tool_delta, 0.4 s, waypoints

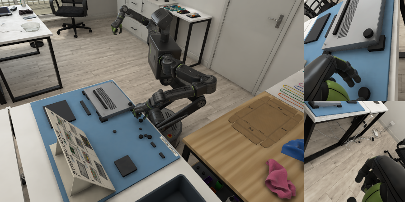R -257 748 1820, 0 100 0, -59 0 -81, 17, tips 17 24 107, 17 70 108, 7 43 74, -10 40 66, -21 39 59. L -3 907 935, 0 100 0, 95 0 -32, 26, tips 15 -26 124, 24 -67 125, 6 -68 125, -10 -40 66, -21 -39 59. Base. Camera 954, 5 64 77, 100 -7 0

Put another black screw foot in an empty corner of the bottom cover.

R500500500500500500501t500500501i501499500m500500499r500500499l501500499 L500500524500500499501t500500500i500499500m500499500r500500500l500500500 B500500500
